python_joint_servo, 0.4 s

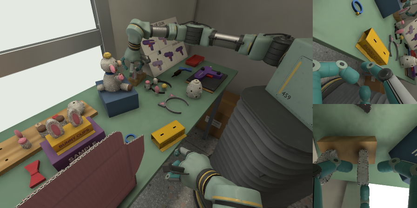R joints 90 43 -82 49 -135 103 128, 656 -469 75, 18 -12 -98, 88 45 11, 49, tips 0 -33 134, 28 16 133, -28 16 133. L joints 40 32 -28 111 -126 91 -54, 506 65 64, 21 -79 -57, 15 -55 82, 10, tips 0 0 147, 17 -10 109, -17 -10 108. Torso joints 257. Base. Camera 617 318 516, -11 -74 -66, -99 12 2
right.servo_j([1.567, 0.743, -1.439, 0.863, -2.364, 1.801, 2.230])
right.gripper.move(0.049)
right.move_thumb(0.000, -0.033, 0.134)
right.move_index(0.028, 0.016, 0.133)
right.move_middle(-0.028, 0.016, 0.133)
left.servo_j([0.691, 0.555, -0.484, 1.930, -2.208, 1.591, -0.938])
left.gripper.move(0.010)
left.move_thumb(0.000, 0.000, 0.147)
left.move_index(0.017, -0.010, 0.109)
left.move_middle(-0.017, -0.010, 0.108)
torso.move(0.257)
base.move(0.000, 0.000, 0.000)

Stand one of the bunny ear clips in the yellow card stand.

right.servo_j([1.537, 0.746, -1.428, 0.872, -2.362, 1.772, 2.251])
right.move_thumb(0.000, -0.032, 0.134)
right.move_index(0.028, 0.017, 0.133)
right.move_middle(-0.029, 0.016, 0.133)
left.move_thumb(0.000, -0.001, 0.147)
left.move_index(0.016, -0.010, 0.108)
left.move_middle(-0.017, -0.009, 0.109)
